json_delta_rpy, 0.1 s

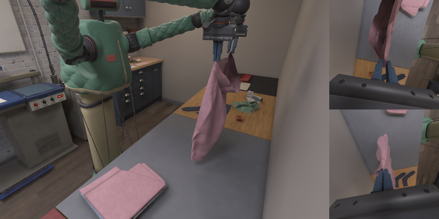R 850 -109 582, 0 17 -98, -100 0 0, 2. L 849 146 578, 0 -18 -98, -100 0 0, 11. Base. Camera 1043 -835 709, -46 76 -45, 85 52 0

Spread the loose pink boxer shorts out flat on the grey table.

{"right": {"grip": 0.00}, "left": {"grip": 0.05}}
